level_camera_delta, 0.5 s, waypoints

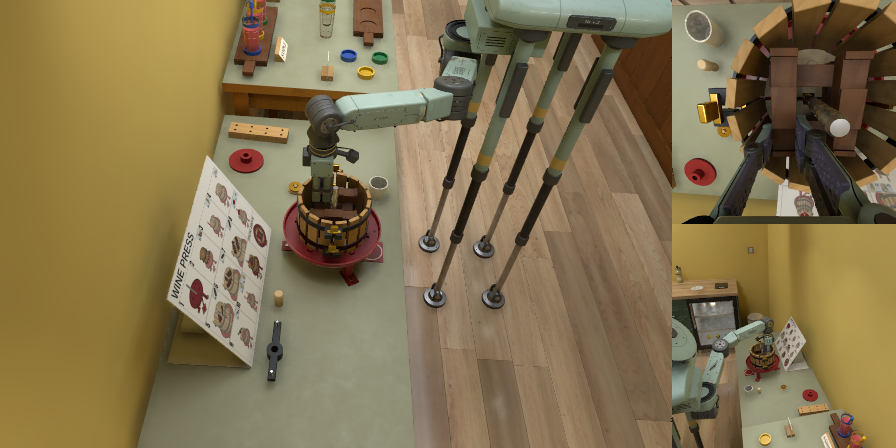R 28 993 1001, 3 100 6, -2 6 -100, 25. Base. Camera 1180, 5 74 67, 100 -6 0

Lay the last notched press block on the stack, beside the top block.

R500503499500500500475 B500500500
